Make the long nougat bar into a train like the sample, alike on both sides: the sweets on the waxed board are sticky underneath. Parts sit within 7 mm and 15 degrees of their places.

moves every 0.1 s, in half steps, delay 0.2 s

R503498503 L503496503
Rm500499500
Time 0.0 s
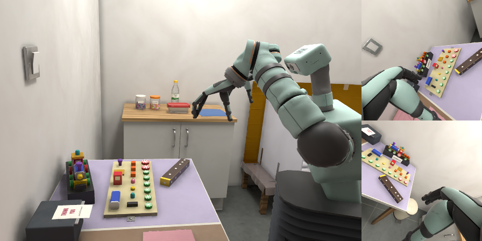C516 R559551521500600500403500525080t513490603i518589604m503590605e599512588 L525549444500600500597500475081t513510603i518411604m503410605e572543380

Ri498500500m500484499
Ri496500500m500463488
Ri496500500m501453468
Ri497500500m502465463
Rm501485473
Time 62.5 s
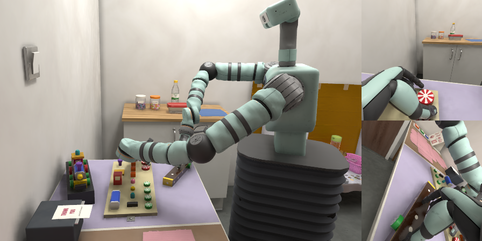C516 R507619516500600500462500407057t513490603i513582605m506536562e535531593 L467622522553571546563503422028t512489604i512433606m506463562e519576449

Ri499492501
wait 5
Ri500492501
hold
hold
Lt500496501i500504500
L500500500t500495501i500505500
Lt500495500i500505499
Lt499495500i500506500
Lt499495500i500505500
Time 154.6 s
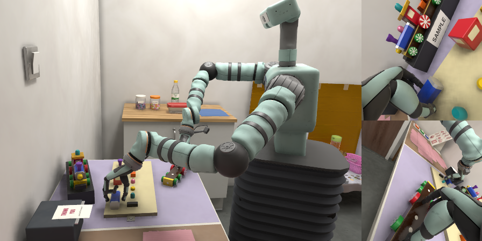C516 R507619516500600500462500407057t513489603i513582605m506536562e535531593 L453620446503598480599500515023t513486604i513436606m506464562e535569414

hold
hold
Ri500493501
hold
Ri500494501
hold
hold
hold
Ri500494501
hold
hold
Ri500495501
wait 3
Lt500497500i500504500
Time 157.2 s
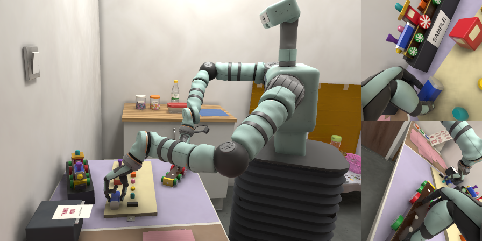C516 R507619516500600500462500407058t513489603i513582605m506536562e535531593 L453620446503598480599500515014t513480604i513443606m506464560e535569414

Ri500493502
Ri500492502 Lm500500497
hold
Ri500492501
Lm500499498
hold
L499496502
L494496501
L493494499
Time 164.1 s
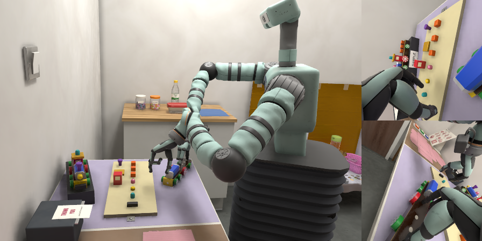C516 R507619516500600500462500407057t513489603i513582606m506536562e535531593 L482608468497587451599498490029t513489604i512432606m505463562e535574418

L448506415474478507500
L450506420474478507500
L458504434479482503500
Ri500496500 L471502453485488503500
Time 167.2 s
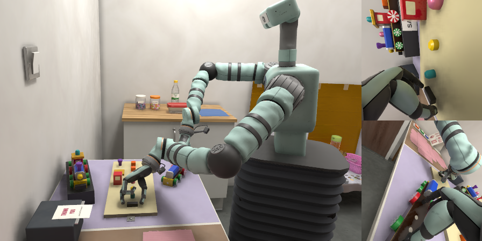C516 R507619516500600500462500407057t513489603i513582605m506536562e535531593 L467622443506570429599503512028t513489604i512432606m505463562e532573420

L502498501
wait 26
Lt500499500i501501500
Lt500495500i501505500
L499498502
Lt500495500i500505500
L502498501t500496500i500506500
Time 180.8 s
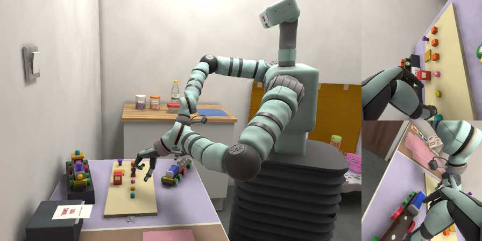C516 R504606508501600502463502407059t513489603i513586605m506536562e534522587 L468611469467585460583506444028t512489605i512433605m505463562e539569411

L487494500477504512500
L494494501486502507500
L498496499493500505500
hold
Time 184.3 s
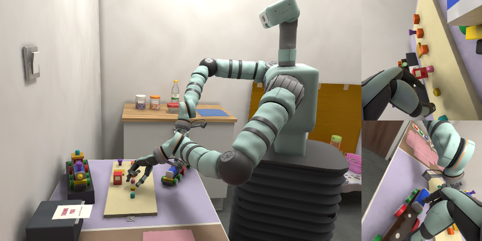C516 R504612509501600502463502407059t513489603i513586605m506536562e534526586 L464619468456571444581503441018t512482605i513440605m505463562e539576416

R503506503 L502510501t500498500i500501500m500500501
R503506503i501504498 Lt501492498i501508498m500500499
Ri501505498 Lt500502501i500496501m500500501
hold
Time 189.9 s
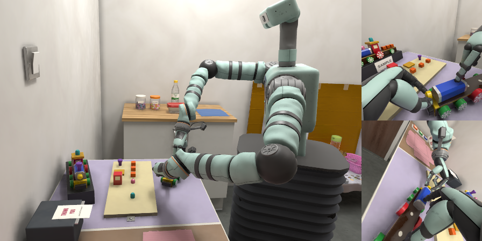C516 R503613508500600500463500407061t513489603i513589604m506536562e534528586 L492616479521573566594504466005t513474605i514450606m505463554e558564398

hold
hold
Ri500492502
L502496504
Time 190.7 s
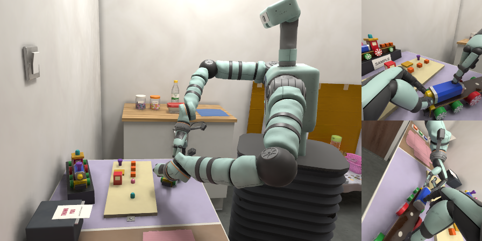C516 R503613508500600500463500407061t513489603i513589603m506536562e534528586 L492617481522571567594503466005t514474604i513450606m505463554e558565398

Ri501486503
Ri501486503 L505498507
Ri501487503 Lt500493498
hold
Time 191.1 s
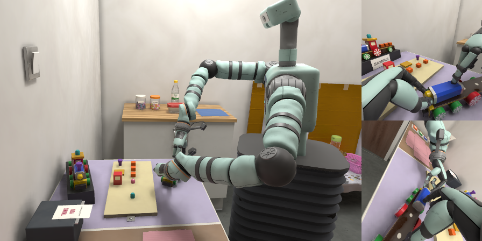C516 R503612508500600500463500407059t513489603i513586604m506536562e534528587 L493617482522571567594503466004t514473604i513449606m505463554e557564398

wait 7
L500498503t500497499i501505498
R506504505 L502498501t500499500i500501500
R506500505 L502498501t500501500i500499500
R505492504 L500496500t500501500i500498500
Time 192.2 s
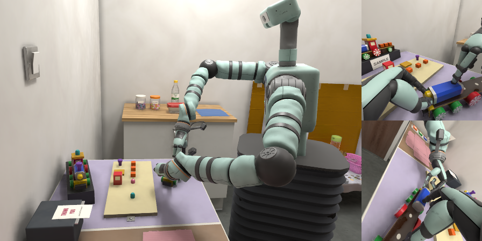C516 R503612508500600500463500407059t513489603i513585605m506536562e534527587 L493617482522571567594503466005t514474604i513449606m505463554e557565398

R505482504 Lt500502500i500498500
R504470508e502474504 L501496498t500502500i500497500
R502466538i499509498e506472531 L501490493t500506500i500493500m500500502
R501470574i499514497 L500482487m500502503
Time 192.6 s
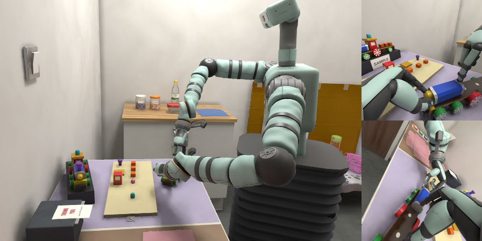C516 R503609509500600501463502407053t513489603i514574607m506536562e534524587 L492617481522571567594503466009t514476605i513447606m505463554e557564398

R501478597 L497470479493500502500t499502500i499497499m500500506
R500486609i500506498 L489464475486500504500m500500505
R499490611 L479472485478502508500m500499504
R500490609 L466484498471502510500m500500502
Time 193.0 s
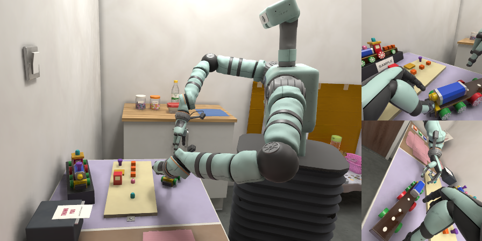C516 R503604528500600502463501407060t513489603i513588604m506536562e539521605 L491612476521574564594503466015t513480605i512441605m505464560e557558395

R499490608i500501500 L456490506468500510500m500500502
R498490610e550512575 L454494509467500512500
R498490610 L453496510467500512500
R499488608 L453496510467500512500
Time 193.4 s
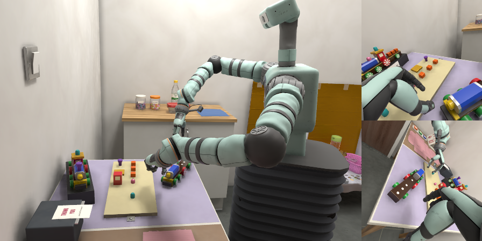C516 R502603552500600502463502407061t513489603i513589604m506536562e549524624 L481610476515588545594502465014t513480605i512441605m505464562e547553398

R500488609 L453496510467500512500
R499490605 L453494513466500513500
R500492585 L453496513466500513500
R500492562 L454498511467500512500
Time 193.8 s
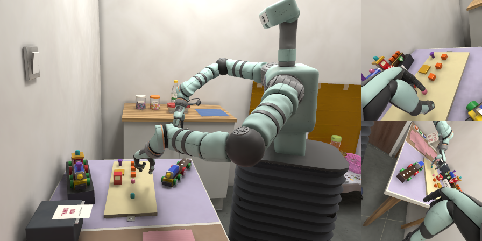C516 R501601576500600501463502407061t513489603i513589604m506536562e562528637 L470610478507597521593501464014t513480605i512441605m505464562e538556405

R500496531 L464498509475500508500
L475496505482500506500
L489496501489500504500
R504496498
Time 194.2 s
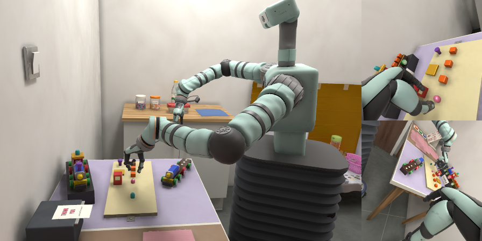C516 R501600585501600502463502407061t513489603i513589604m506536562e566529640 L461611479501600501593500464014t513480605i512441605m505464562e530559413

hold
hold
hold
L502498501
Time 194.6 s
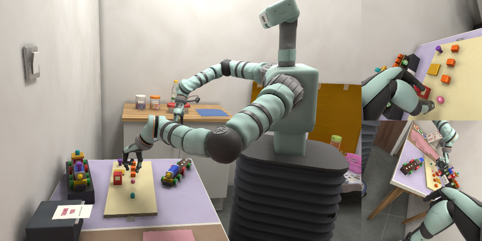C516 R501600584501600502463502407061t513489603i513589604m506536562e566529640 L461610479500600500593500464014t513480605i512441605m505464562e530559413

R501498498
hold
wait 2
L503508503
R500498500 L505520504
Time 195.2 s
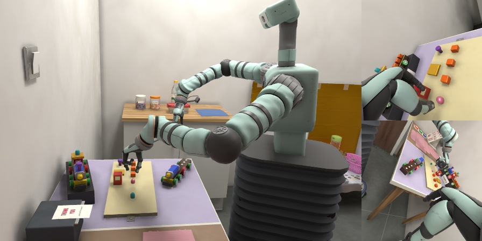C516 R501600584501600502463502407061t513489603i513589604m506536562e565529640 L461611479500600500593500464014t513480605i512441605m505464562e530559413

L505530504
L505536504
L505532504
L502522501
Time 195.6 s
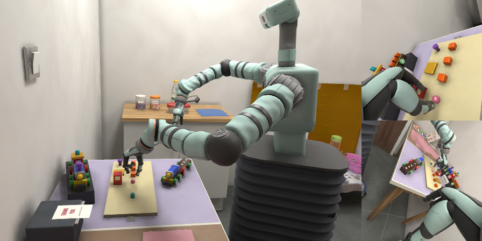C516 R500600584501600502463502407061t513489603i513589604m506536562e565529640 L461616480500600500593499464014t513480605i512441605m505464562e530563415

L503514500
R503496500 L503508500
hold
hold
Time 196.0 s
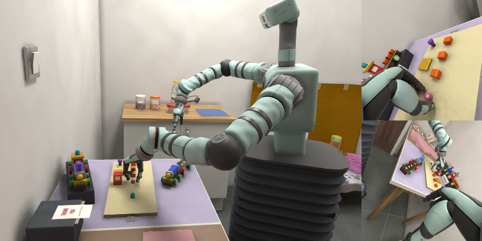C516 R500600584501600502463502407061t513489603i513589604m506536562e565529640 L461622480500600500593500464014t513480605i512441605m505464562e531565416

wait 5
Lt500495500i501504500
L501498498
Lt500495500i500504500
Lt500495500i500504500
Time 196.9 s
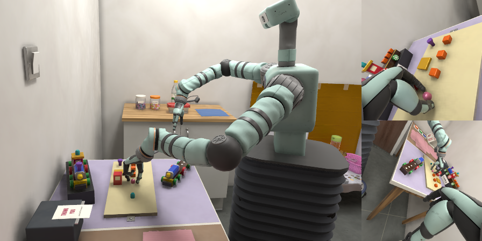C516 R500600584501600502463502407061t513489603i513589604m506536562e565529640 L461622480500600500593500464010t513477605i513444605m505464562e531565416

Lt500495500i500504500
Lt500500499i500504500
Lt500501499i500505500
Lt500495499i500503499m500500499
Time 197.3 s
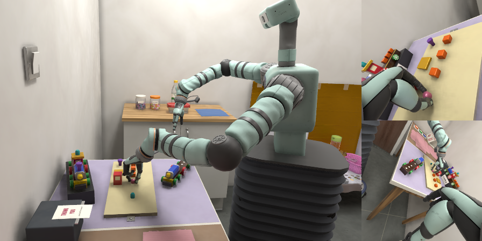C516 R501600584501600502463502407061t513489603i513589604m506536562e565529640 L461622480500600500593500464006t513474605i513448606m505464562e531565416

Lt501490498i501506498m500500498
Li501505498m500500497
Lm500500497
Lm500500497
Li501506498m500500497
hold
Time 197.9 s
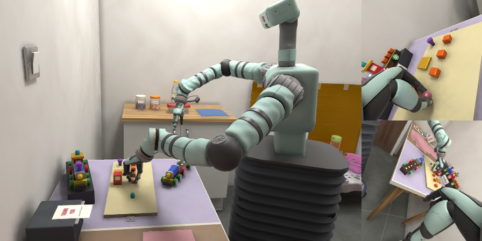C516 R501600584501600502463502407061t513489603i513589604m506536562e565529640 L461622480500600500593500464004t513473605i513449605m506464558e531565416

Lm500500497
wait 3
L500496500m500499499
L497496503
L495494503
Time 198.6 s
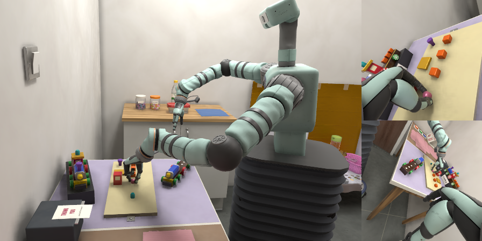C516 R501600584501600502463502407061t513489603i513589604m506536562e565529640 L461622480500600500593500464004t513473605i513449605m506463555e531565416

L496494502
L499490502
L500482500
L516472506
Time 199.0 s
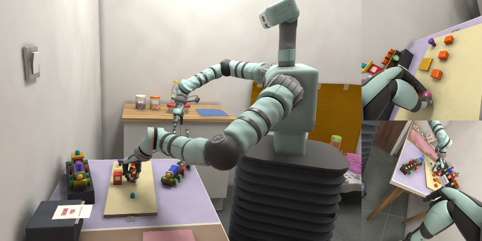C516 R500600584501600502463502407061t513489603i513589604m506536562e565529640 L460621480500600500593500464004t513472604i513448605m506463554e530565416

L544462516
L569460526
L586464534500502500500
L593468538
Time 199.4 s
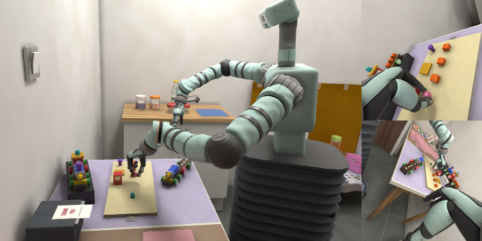C516 R500600584501600502463502407061t513489603i513589604m506536562e565529640 L468614483500600500593500464004t513472604i513448605m506463554e532563413

L596470538
L596472538
L596476538
L574488530
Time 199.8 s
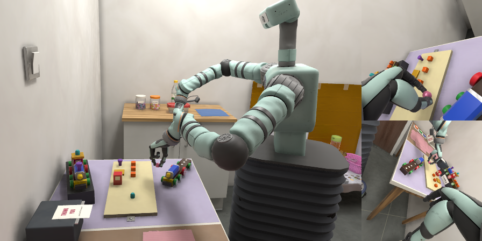C516 R501600584501600502463502407061t513489603i513589604m506536562e565529640 L488608492499600500593500463004t513472604i513448605m506463554e534563412

L541506516
L516514506
hold
hold
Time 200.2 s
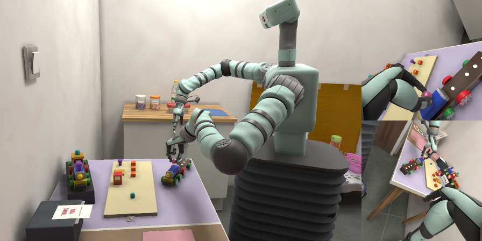C516 R501600584501600502463502407061t513489603i513589604m506536562e565529640 L498608496500600500593500463004t513472604i513448605m506463554e534567414

hold
L503502500
L503508500
L504510498
L504510498
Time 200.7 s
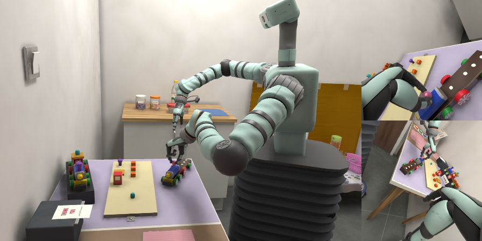C516 R501600584501600502463502407061t513489603i513589604m506536562e565529640 L498610496500600500593500463004t513472604i513448605m506463554e535568414

L503508500
L503506500
hold
hold
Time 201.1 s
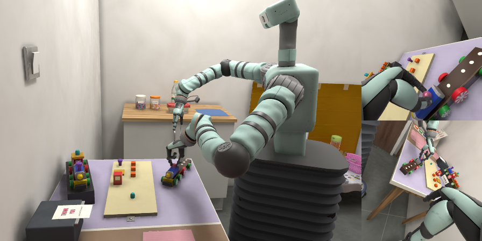C516 R501600584501600502463502407061t513489603i513589604m506536562e565529640 L499612496500600500593500463004t513472604i513448605m506463554e536569414

hold
Lt500497499i500503499
L503498500t500499500i500500501
L500496500t500501500i500499500
L500496500t500502500i500499500
L500496500t500502500i500498499
L500494500t500503500i500497500
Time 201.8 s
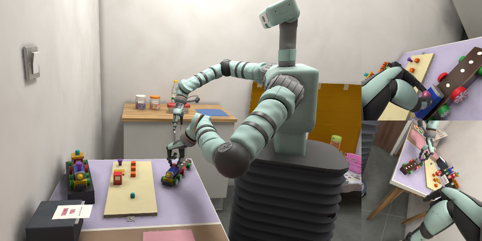C516 R500600584501600502463502407061t513489603i513589604m506536562e565529640 L499612496500600500593500463006t513473605i513447606m506463554e536569414

L502486501t500507500i500494500m500501502
L502476501m500500505
L496462502500502500500m500500505
L486454504500504500500m500500505
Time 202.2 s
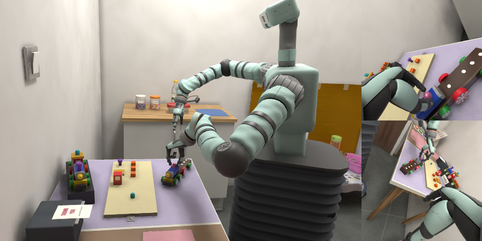C516 R500600584501600502463502407061t513489603i513589604m506536562e565529640 L498610496500600500593500463013t513478605i513442605m506463555e535568414

L454470514500508500500
L426494524500510500500m500500503
L412506528502512501500
L409508529502512501500
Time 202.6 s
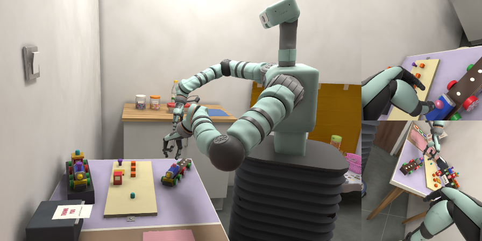C516 R501600584501600502463502407061t513489603i513589604m506536562e565529640 L491604498500600500591499459017t513481604i513440605m506463561e529565417

L411508530500512503500
L411510530500512503500
L411510530502510501500
L411508530500510503500
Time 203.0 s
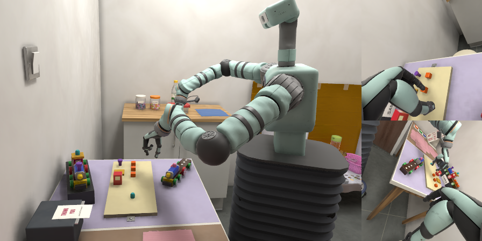C516 R500600584501600502463502407061t513489603i513589604m506536562e565529640 L471606505501600500587499451017t513481605i513440605m506463562e522565427

L411508530500512503500
L413508527500512503500
L430508522500508503500
L452504517500506503500
